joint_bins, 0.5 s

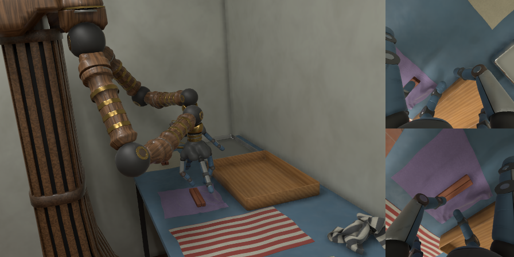R joints 78 38 -117 122 34 -101 46, 449 -182 83, 0 0 -100, 100 10 0, 31, tips 0 -25 179, 143 0 160, 0 26 179, -142 0 161. L joints 47 44 -103 114 43 -99 -21, 494 58 111, 0 0 -100, 0 100 0, 33, tips 0 26 179, 146 0 157, 0 -26 179, -143 0 160. Torso joints 513. Base. Camera 98 -1669 725, 22 94 -26, 97 -25 -8

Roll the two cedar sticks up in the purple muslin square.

118 150 132 124 146 144 72 24 128 132 126 125 128 131 128 123 125 132 128 131 113 125 136 119 127 129 131 36 128 125 128 127 128 128 128 131 128 128 128 128 128 128 128 128
